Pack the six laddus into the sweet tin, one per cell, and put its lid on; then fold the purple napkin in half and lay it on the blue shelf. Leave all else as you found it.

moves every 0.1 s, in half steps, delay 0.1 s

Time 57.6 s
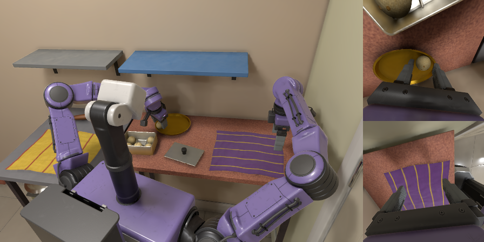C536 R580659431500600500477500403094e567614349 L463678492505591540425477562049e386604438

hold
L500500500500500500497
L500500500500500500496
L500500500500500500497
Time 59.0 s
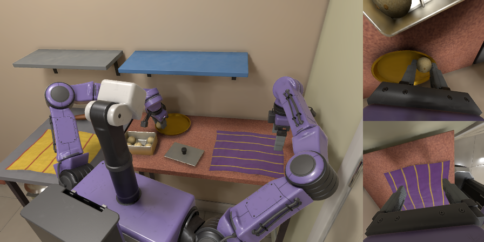C536 R580659431500600500477500403094e567614349 L463679492505591540425477562036e387604438

L496462489
L488438473
L477432457496496498500e456496476
L461448439493488497500e439514489
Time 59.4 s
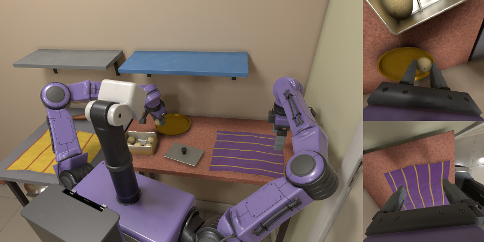C536 R580659431500600500477500403094e567614349 L462671489505591540425477562036e385603436

L450472430486478496500e432530501
L446490433481468494500e437538510
L453494443478464495500e450542515
L461494450476462494500e459544519
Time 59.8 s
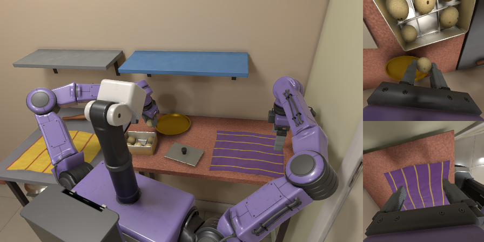C536 R580659431500600500477500403094e567614349 L455666479503594535418483555036e373607435

L463496455476462494500e464546522
L464494458475460493500e466544518
L465494461475460493500e468542514
L468496462476464494500e472538510
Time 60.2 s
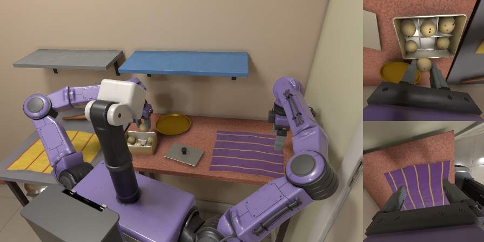C536 R580659431500600500477500403094e567614349 L447665469501598520406494533036e366615438

L473500467480470496500e475532507
L482510477488480497500
L490516489494488499500
L497514497
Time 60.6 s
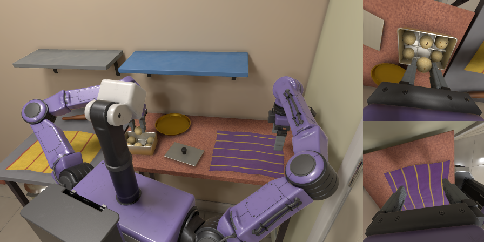C536 R580659431500600500477500403094e567614349 L443665464502600509401500516036e361621439

L500508500
hold
hold
hold
L501510503
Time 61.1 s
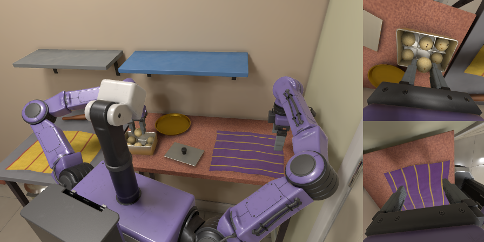C536 R580659431500600500477500403094e567614349 L443667464501600509401500515036e361622440

L504520506
L503530508
L500532504501500498500
L500530500
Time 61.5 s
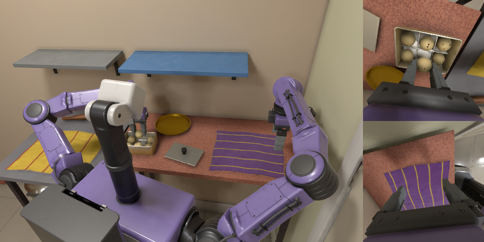C536 R580659431500600500477500403094e567614349 L443670465501600509401500515036e361623440

L500524500
L500514500
L500506500500500500504
hold
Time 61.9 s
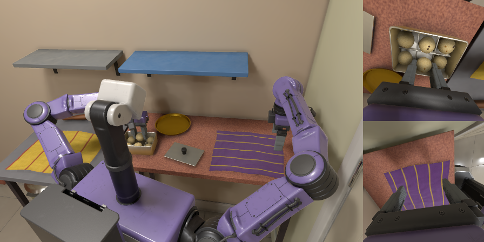C536 R580659431500600500477500403094e567614349 L443675465502600509401500515036e360625441

hold
hold
hold
hold
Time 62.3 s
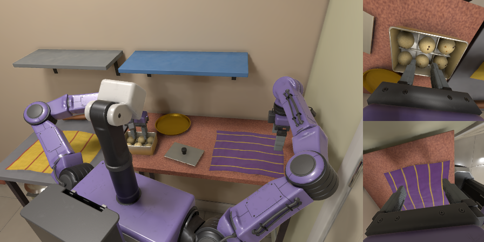C536 R580659431500600500477500403094e567614349 L443675465502600509401500515040e360625441

hold
hold
hold
hold
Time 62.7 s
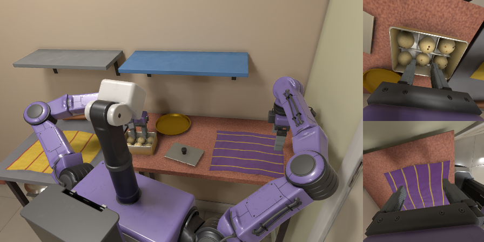C536 R580659431500600500477500403094e567614349 L443675465502600509401500515040e360625441

L500482500
L503464497
L522452490500494500500
L544454478497488501500
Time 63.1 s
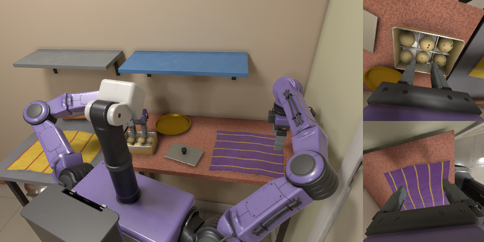C536 R580659431500600500477500403094e567614349 L443671465502600509401501515040e361624441

L576472465496478500500
L600490454494472499503
L614502447494468499500
L620504445494466499500
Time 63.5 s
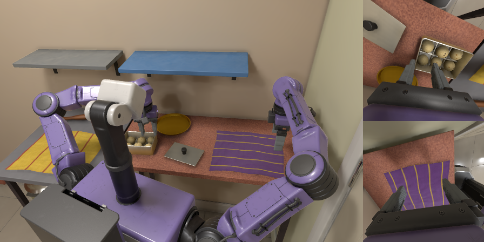C536 R580659431500600500477500403094e567614349 L457666458500600506400500501043e372616443

L620504445494466498500
L617506446493466497500
L607506450494468498500
L593504457494472498500
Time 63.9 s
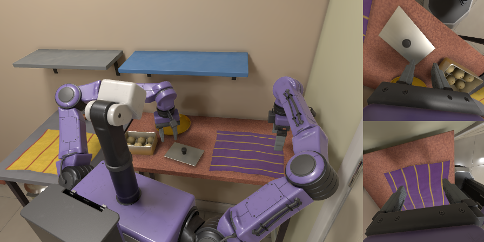C536 R580659431500600500477500403094e567614349 L476667450499600503402500482043e393610446

L569504467496480498500
L546506479497486497500
L524514489
L512518497
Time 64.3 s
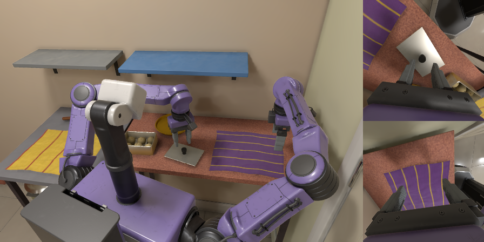C536 R580659431500600500477500403094e567614349 L491668443499600500405499468043e406610446

L504516500
L500508500500500500500
hold
hold
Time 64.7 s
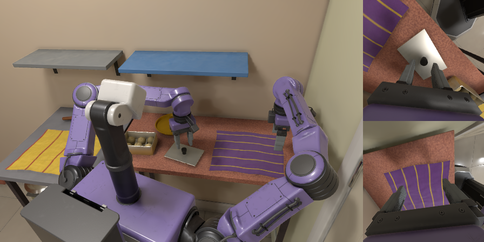C536 R580659431500600500477500403094e567614349 L491670443500600500406500467043e408611447

L500500500
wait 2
L500514500
L497530501
L497542501
L497544501
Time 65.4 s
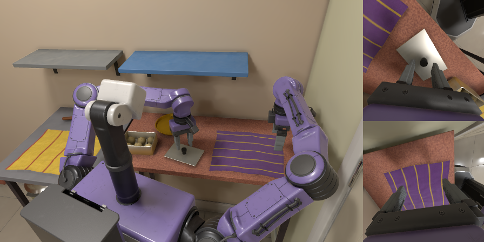C536 R580659431500600500477500403094e567614349 L491672443500600500406500467043e408611447

L500538500
L500530500
L500518500
hold
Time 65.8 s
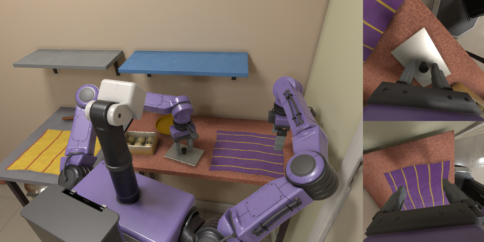C536 R580659431500600500477500403094e567614349 L491679443500600500406500467043e408614449

hold
hold
L500500500500500500460
L500500500500500500460
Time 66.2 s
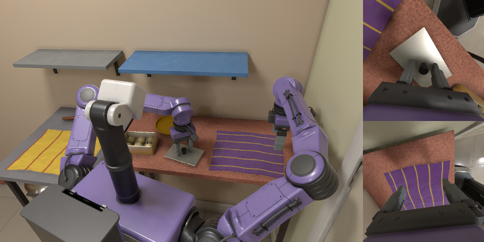C536 R580659431500600500477500403094e567614349 L491681443500600500405500467043e408614450

L500500500500500500471
hold
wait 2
L498482495
L495462491
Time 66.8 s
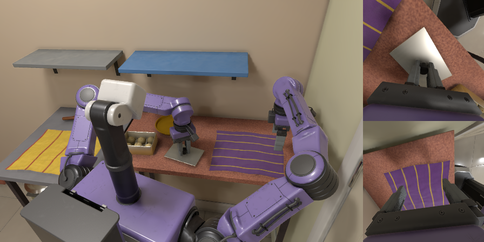C536 R580659431500600500477500403094e567614349 L491681443500600500406500467021e408614450

L486440487
L471434492500498500500
L441442505500494500500
L411456520500492500500
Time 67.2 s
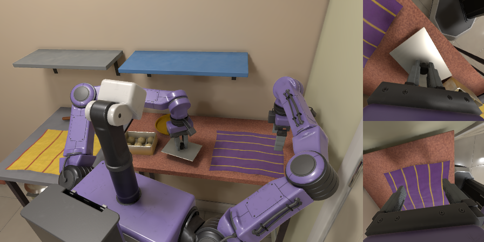C536 R580659431500600500477500403094e567614349 L488671441500600500406500467021e405611447

L388470532500488500500
L379478539499484502500
L376482545499478502500
L377486547499474502500
